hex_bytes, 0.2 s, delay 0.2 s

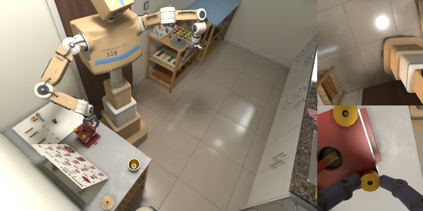R -356 1161 642, -1 100 0, 82 1 58, 19, tips 0 -18 146, 0 17 146. L 317 801 1070, 0 100 0, -77 0 -64, 126, tips 0 75 146, 0 -74 147. Base. Camera 1305, 8 79 60, 99 -10 0

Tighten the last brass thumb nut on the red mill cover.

8008008008027FC2E4CF28007AF80E80085D80E800800800800800800000800800800800800800800800800
